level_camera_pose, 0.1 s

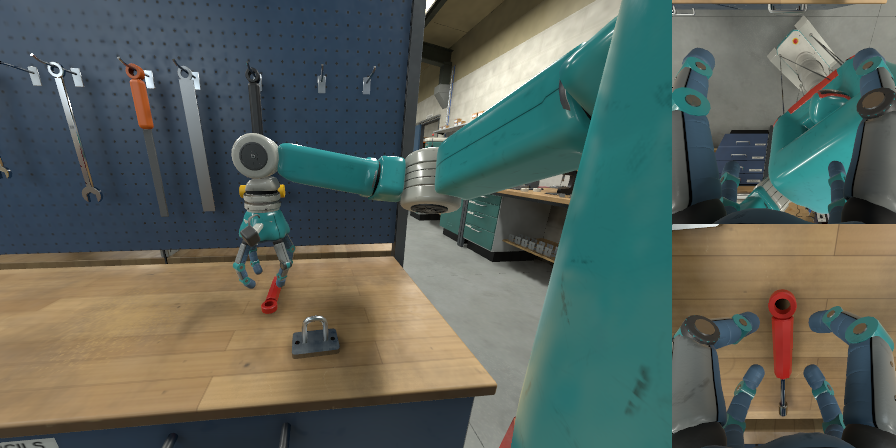R -127 205 384, -1 100 1, -76 -1 65, 56, tips 0 -35 123, 35 0 123, 0 35 123, -35 0 123. L -138 -275 72, 0 100 0, 65 0 76, 126, tips 0 73 123, 73 0 123, 0 -73 123, -73 0 123. Camera 273, 0 27 96, 100 0 0
R468551346499600501424499565056t500500500i500500500m500500500r500500500 L465431268500600500565500576126t500500500i500500500m500500500r500500500

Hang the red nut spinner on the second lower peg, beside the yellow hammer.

Ri501500500m500501500
